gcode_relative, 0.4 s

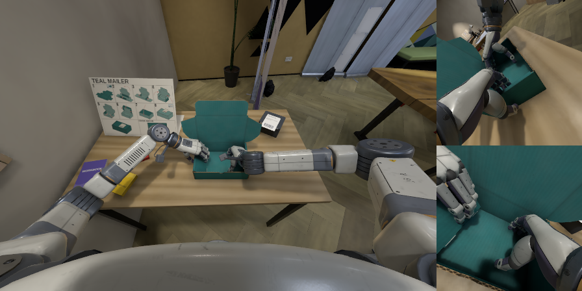R 495 -56 798, 5 26 -96, 100 -1 4, 80, tips 19 -1 124, 21 93 126, 4 94 124, -11 94 121, -28 96 106. L 492 96 816, 2 -16 -99, 1 99 -16, 45, tips 15 -22 125, 21 -82 126, 4 -82 126, -12 -79 121, -28 -74 109. Base. Head 0 52. Camera 120 1 1401, 62 0 -79, 0 -100 0

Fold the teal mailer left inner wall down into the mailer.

T1 G91 G1 X0.0 Y0.0 Z0.0 A0.0 B0.0 C0.0 S78.5
T2 G91 G1 X3.7 Y2.6 Z-2.6 A6.7 B-2.1 C0.1 S38.1
T2 M100 (thumb) 0.2 -4.7 0.0
T2 M100 (index) 0.1 -0.9 -1.1
T2 M100 (little) 0.9 0.3 0.0
